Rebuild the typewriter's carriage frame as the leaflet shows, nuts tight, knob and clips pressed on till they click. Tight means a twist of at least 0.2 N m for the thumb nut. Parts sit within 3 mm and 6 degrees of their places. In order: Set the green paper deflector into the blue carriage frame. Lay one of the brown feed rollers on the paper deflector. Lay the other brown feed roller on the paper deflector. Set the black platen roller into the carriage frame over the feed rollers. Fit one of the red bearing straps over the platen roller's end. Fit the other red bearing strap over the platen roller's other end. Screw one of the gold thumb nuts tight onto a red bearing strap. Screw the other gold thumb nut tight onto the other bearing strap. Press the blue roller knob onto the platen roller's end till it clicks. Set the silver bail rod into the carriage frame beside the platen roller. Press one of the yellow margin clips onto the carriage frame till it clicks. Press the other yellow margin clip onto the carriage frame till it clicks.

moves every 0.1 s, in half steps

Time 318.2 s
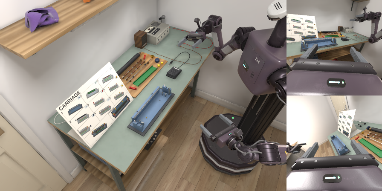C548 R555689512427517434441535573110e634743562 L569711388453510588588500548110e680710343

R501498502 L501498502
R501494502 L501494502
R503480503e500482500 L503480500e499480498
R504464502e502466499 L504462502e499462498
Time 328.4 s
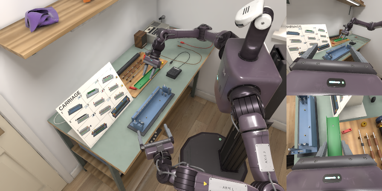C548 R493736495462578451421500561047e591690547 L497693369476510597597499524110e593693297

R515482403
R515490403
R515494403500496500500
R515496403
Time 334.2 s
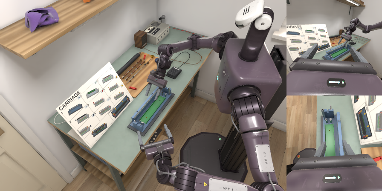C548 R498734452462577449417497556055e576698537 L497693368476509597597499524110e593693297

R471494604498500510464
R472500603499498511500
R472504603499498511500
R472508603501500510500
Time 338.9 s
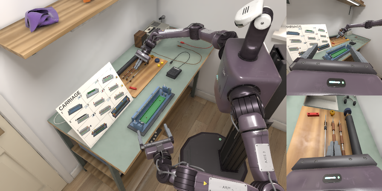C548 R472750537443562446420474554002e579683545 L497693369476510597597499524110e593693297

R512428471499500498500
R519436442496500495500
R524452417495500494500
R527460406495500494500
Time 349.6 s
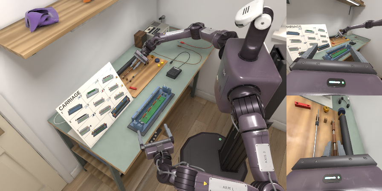C548 R465753541432557454427453550016e580684545 L497693369476510597597499524110e593693297

hold
hold
hold
hold
R504486499
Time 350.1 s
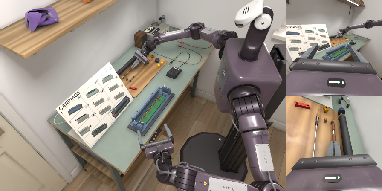C548 R465753542432557454427453550002e580684545 L497693369476510597597499524110e593693297

R503470497
R505440488499500498500
R512422474497500497500
R523426446496500495500
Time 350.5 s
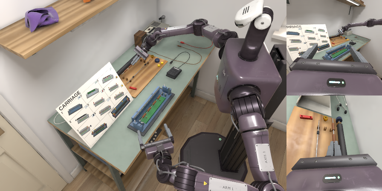C548 R467740537433558453426455551002e585679548 L497693369476510597597499524110e593693297

R532442423494500492500
R534448413492500491500
R534450410494498490500
R534452410494498490500
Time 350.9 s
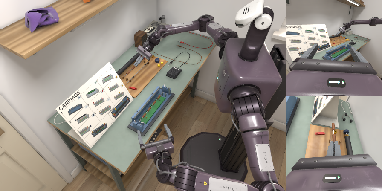C548 R474729518437560450423463552002e593675551 L497693369476510597597499524110e593693297

R534454410491500489500
R536468406491500489500
R537482402492498488500
R539500401492498488500
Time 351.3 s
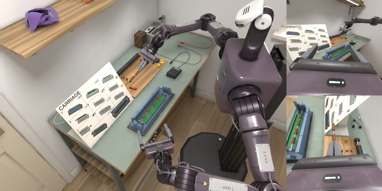C548 R482723497443562447420473554002e595673552 L497693369476510597597499524110e593693297

R539512401491500489500
R538516399491500489500
R537516402492500488500
R537516402492500488500
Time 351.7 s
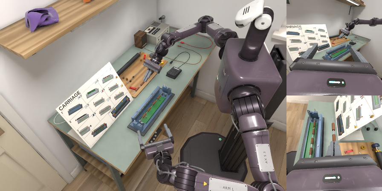C548 R490727475448564443419484556002e592676551 L497693369476510597597499524110e593693297

R539516401491500489500e471518491
R540516402492500491500e466518487
R539514404492498491500
R539516404492498488500
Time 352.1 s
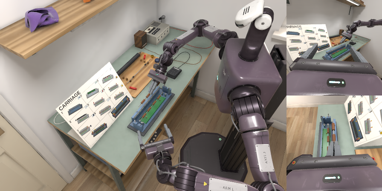C548 R498731453454564439417494556002e585680548 L497693369476510597597499524110e593693297

R535518409492500488500
R525516440
R513512473497500497500
R508510491
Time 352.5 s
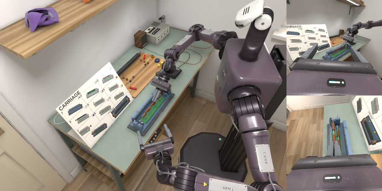C548 R502734441457565437417500556002e579686544 L497693369476509597597499524110e593693297

R505506496
R503502497
hold
hold
hold
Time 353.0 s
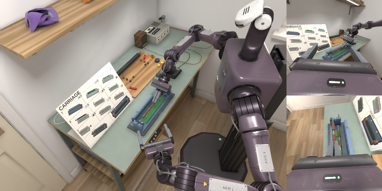C548 R503735440457565437417500556002e579687544 L497693369476510597597499524110e593693297

hold
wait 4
R503500503
hold
R503500503
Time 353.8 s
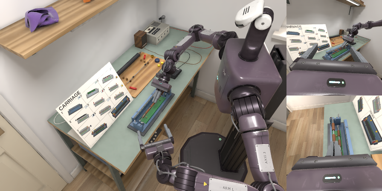C548 R503735441457565437417500556002e579687544 L497693369476510597597499524110e593693297

hold
hold
R503512500
R502526499
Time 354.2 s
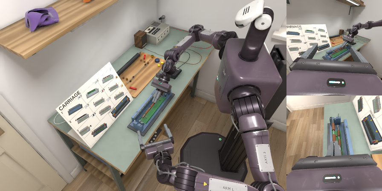C548 R503736441457565437417500556001e579687544 L497693369476510597597499524110e593693297

R502542499
R501550502500502500500
R503542500
R503528500
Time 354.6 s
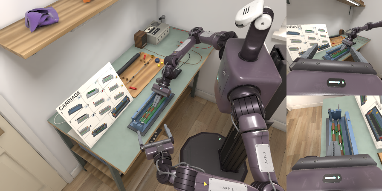C548 R503746440457565437418500557001e579691543 L497693369476510597597499524110e593693297

R503516500
R501510502
hold
hold
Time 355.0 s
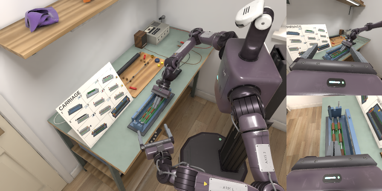C548 R503749440456564437418500557002e580692542 L497693369476510597597499524110e593693297

hold
R501502502500500500511
hold
hold
hold
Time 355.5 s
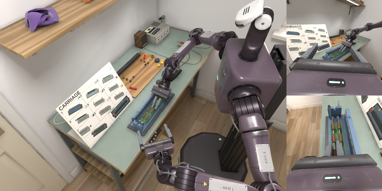C548 R502749440457564437418500557013e580692542 L497693369476510597597499524110e593693297

R503492500
R503478500
R500454506
R496424514
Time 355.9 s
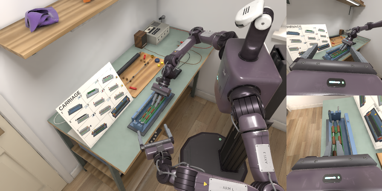C548 R502742441456564437418500557013e580690543 L497693369476510597597499524110e593693297

R487424537504500505500
R472452569509500508500
R460478592509500511500
R457490600510500512500
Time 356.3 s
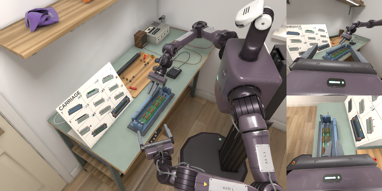C548 R495733457452565441418491557013e584683547 L497693369476509597597499524110e593693297

R458492602512502514529
R457492600510502512500
R457492600510500512500
R457492600512500514500
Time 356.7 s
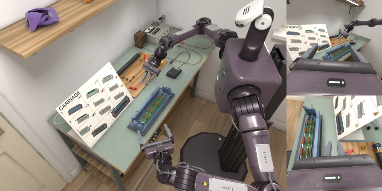C548 R485731479446565447420478556024e589678550 L497693369476510597597499524110e593693297

R457492600512502514500
R458494599512502511500
R458494599512500511500
R457492597510500512500
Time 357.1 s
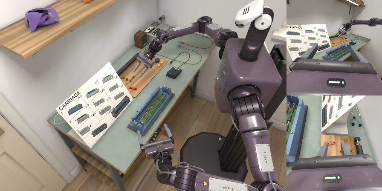C548 R475730501440564453423466554042e591676550 L497693369476510597597499524110e593693297

R455490599510502512500e487494498
R455492599512502514500e482494497
R458492599512502514500
R458492599512502511500
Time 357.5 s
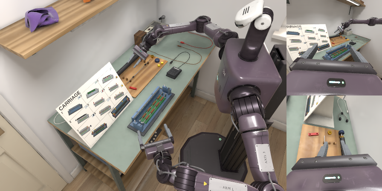C548 R465728524433562459427455551042e588675550 L497693369476510597597499524110e593693297

R458492599512500511500
R457492597512500514500
R464492584510502512500
R476494558506502508500
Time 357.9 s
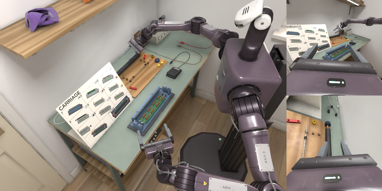C548 R456727543428559463431445547042e580675547 L497693369476510597597499524110e593693297

R487494534504502505500
R494494518
R499498508
R501498504501500502500
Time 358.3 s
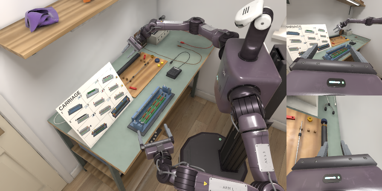C548 R454726547427558464432443547042e577675546 L497693369476510597597499524110e593693297

R500498503
hold
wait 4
R503498497
hold
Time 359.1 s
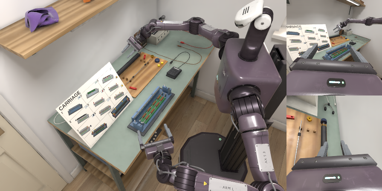C548 R454726547427558464432443547042e577675546 L497693369476510597597499524110e593693297

R503498497
hold
hold
R503520500
R503544500
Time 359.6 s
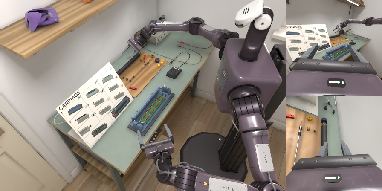C548 R454730547427558465432443547042e577676546 L497693369476510597597500524110e593693297

R504570499e486510493
R506582498502498499500e482510489
R512572495
R515554490
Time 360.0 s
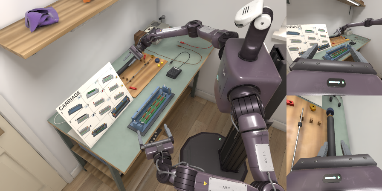C548 R456746546427559464431443546042e575679544 L497693369476510597597499524110e593693297

R507536496
R495526504
R492518506e473504487
R495512504e481498490
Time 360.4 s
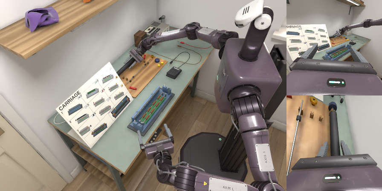C548 R455752547427559464432443546042e573682543 L497693369476510597597499524110e593693297

R497502503
hold
hold
R504498499500500500460
R503498500500500500460
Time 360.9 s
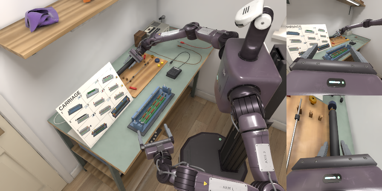C548 R454752547427559464432443546042e572681542 L497693369476510597597499524110e593693297

R502498499500500500460
hold
R503498497500500500463
hold
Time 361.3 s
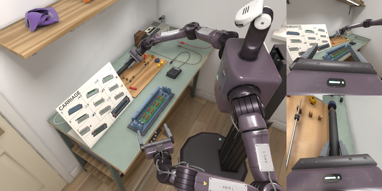C548 R454752548427559464432443546031e572681542 L497693369476510597597499524110e593693297

hold
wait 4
R503486497
R503470497
R503436495
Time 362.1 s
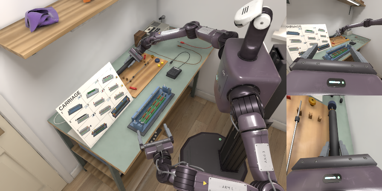C548 R454749547428560464431444546031e572680543 L497693369476510597597499524110e593693297

R506410492
R511398482497500500500
R513396473496500498500
R514398470496500498500
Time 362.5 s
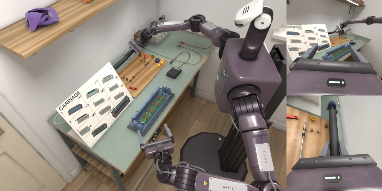C548 R456727543429560464431445547031e579671547 L497693369476510597597499524110e594693297

R515400469496500498500
R514400467496500498500
R514400467497500497500
R514400467497498497500
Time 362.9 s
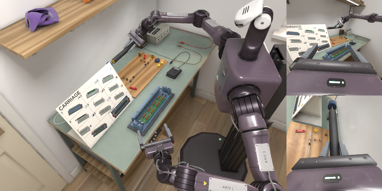C548 R459706536430561463429448548031e583665549 L497693369476510597597499524110e593693297

R515400466495498497500
R519406458493500495500
R523416446495500494500
R531448429494500492500
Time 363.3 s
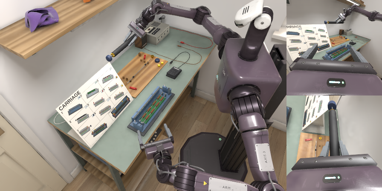C548 R463688526433563461427453550031e584660550 L497693369476510597597499524110e593693297

R538480412492500491500
R541510410491500489500
R541528412491498489500
R538540415491498489500
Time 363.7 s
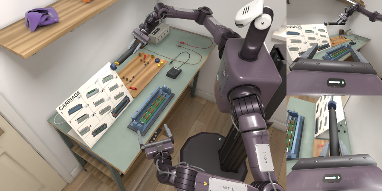C548 R472692506439566457423463552031e587661550 L497693369476510597597499524110e593693297

R538544418491500489500
R539546417491500489500e500506500 Le496498498
R538546418491498489500
R538544418491498489500
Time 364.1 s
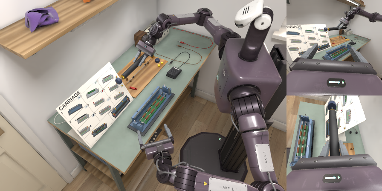C548 R480703488445568453421474555031e587663551 L497693369476510597597499524110e593693297

R539548417492500488500
R538546418494500490500
R538546418492498491500
R539544419491500489500
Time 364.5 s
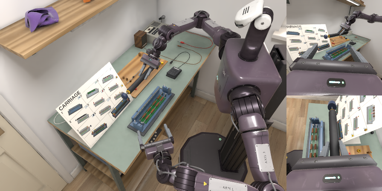C548 R487714469450570449419484556031e583666549 L497693369476510597597499524110e593693297

R539544419491500489500
R537544421491500489500
R539546419491498489500e464518483
R539546419492498491500e461520478
